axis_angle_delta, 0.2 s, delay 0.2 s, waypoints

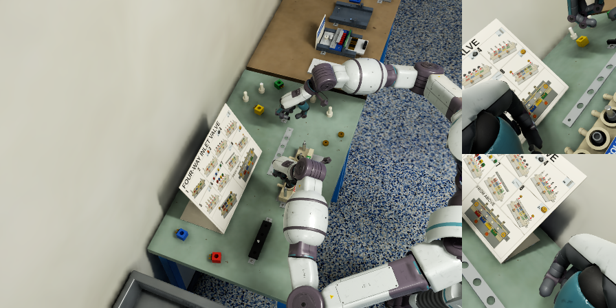R 739 -300 133, 1 -1 -100, 93 36 1, 13, tips 24 35 133, 26 81 136, 8 55 93. L 664 -4 125, 6 1 -100, -92 39 -6, 0, tips 24 -44 132, 28 -69 135, 9 -56 79. Base. Camera 334 975 1772, 28 -50 -82, -91 -40 -7

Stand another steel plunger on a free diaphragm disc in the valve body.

right position: 0.0 0.0 0.0; rotation: 0.77 -0.29 0.57 0.3; gripper: 1.3; thumb: 0.0 0.0 0.0; index: -0.1 0.0 0.0; middle: 0.0 0.0 -0.1
left position: -0.3 -6.7 -3.0; rotation: -0.07 -0.11 -0.99 6.2; gripper: 0.0; thumb: 0.1 -0.4 -0.2; index: 0.0 0.4 -0.2; middle: 0.0 0.0 0.0
base: -0.1 0.0 0.0
